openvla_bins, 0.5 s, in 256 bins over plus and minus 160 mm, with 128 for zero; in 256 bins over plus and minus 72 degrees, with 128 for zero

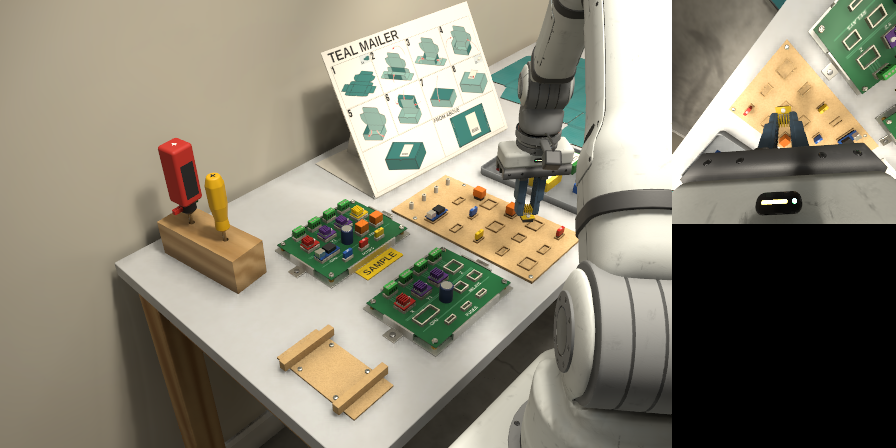R 327 -30 1097, 5 80 59, -100 8 -2, 15. Base. Camera 715, -4 -81 -59

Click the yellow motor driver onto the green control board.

76 148 105 124 51 72 0 128 128 128
